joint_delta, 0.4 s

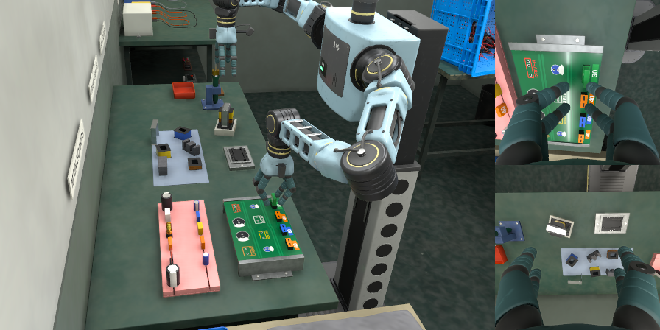R joints 116 85 -104 127 -81 98 133, 360 -322 277, 0 0 -100, 0 100 0, 112, tips 19 -66 131, 19 66 131, -19 66 131, -19 -66 131. L joints 54 62 -83 138 -123 86 -102, 305 176 91, 5 1 -100, -100 -3 -5, 22, tips 18 20 131, 19 -19 131, -19 -19 131, -19 19 131. Torso joints 746. Base. Camera 596 1181 826, -18 -83 -52, -98 19 4

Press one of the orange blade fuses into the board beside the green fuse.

L568499566287636490272501t500500500i500500500m500500500r500500500 B500500500
